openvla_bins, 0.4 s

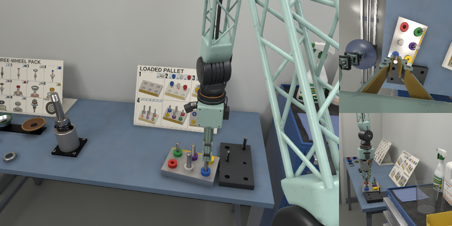R 139 150 986, 2 83 56, 17 -55 81, 15. Base. Camera 816, -2 -83 -56

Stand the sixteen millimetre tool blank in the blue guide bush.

128 135 133 128 128 128 12 128 128 128
